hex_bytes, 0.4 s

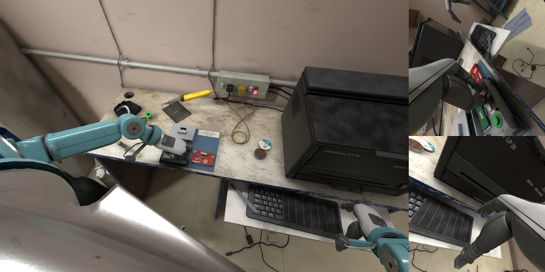R 381 558 105, 0 100 0, 52 0 85, 96, tips 15 -12 123, 21 106 124, 4 106 125. L -84 591 354, 14 95 27, -97 8 22, 3, tips 15 -34 125, 16 -60 125, 6 -44 74. Base. Head 31 53. Camera 626, 0 80 60, 100 0 0

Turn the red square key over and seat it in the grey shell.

8008008008008008000008008008008008008008008008007E081481174080E7FDF3780E7F67FE800800800800800800800800800800800
